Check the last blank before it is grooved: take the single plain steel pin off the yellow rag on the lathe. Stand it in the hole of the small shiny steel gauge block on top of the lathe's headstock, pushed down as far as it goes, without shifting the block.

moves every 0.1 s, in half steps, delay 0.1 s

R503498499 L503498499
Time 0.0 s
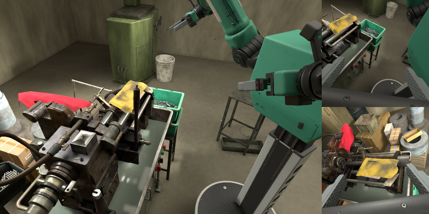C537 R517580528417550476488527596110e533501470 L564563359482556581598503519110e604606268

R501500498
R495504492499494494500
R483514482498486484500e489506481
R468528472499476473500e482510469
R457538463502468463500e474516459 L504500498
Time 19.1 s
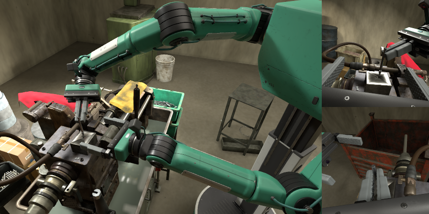C537 R437610373508542410400500491006e511540402 L451610361406504534534500594110e593622320

R501514496e499536494
R503512495e501530496
R504510498
R504506501
R504504501
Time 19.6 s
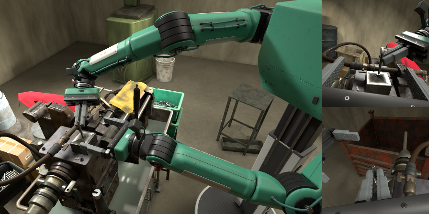C537 R436614372508543410400500491006e511545400 L451610361406504534534500594110e593622320

R504500501
hold
hold
hold
R504502498
R504506498
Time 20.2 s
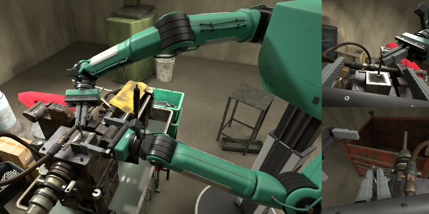C537 R436614372508543410400500491006e511545401 L451610361406504534534500594110e593622320

R504512498
R503518499
R504522501
R504526501
R504528501
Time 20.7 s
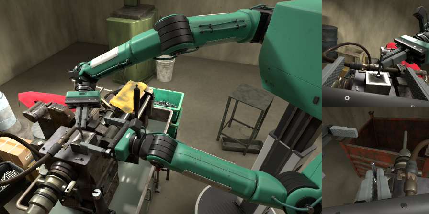C537 R436617372508542410400500491007e511548402 L451610361406504534534500594110e593621320

R504528501
R506522499
R504510498
R506510499
hold
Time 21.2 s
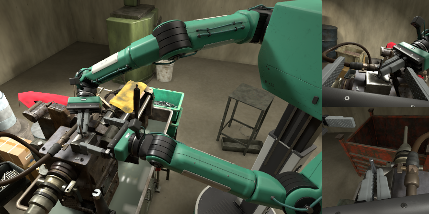C537 R436623372508543410400500491006e510551402 L451610361406504534534500594110e593622320

hold
R504500498500500500511
hold
hold
hold
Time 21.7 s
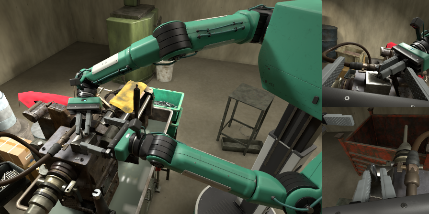C537 R436623372508544410400500491017e510551402 L451610361406504534534500594110e593622320

R504498498
R505488496
R504478493
R505474492
R505476492
hold
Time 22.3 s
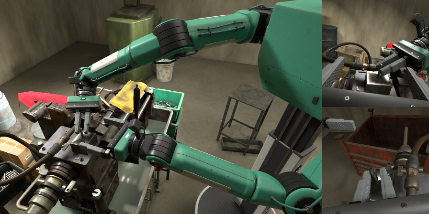C537 R436619371508543410400500491017e511549401 L451610361406504534534500594110e593622320

hold
R503498499
hold
R503496499500500500483
R504496501
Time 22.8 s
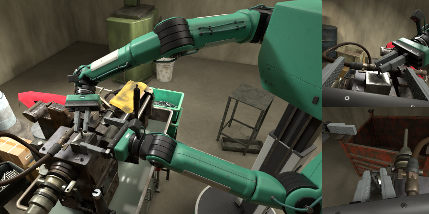C537 R436618370508543410400500491016e511548401 L451610361406504534534500594110e593622320

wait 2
R504498501
R504500501
R504504501
R504506501
R504510501
hold
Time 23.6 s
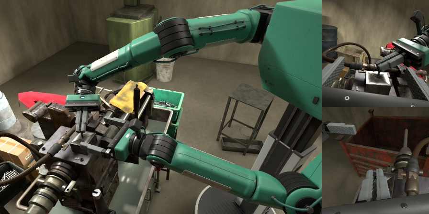C537 R436618370508543410400500491005e511549401 L452610361406504534535500594110e593622320

hold
R504506501
R504502501503500499522
hold
hold
hold
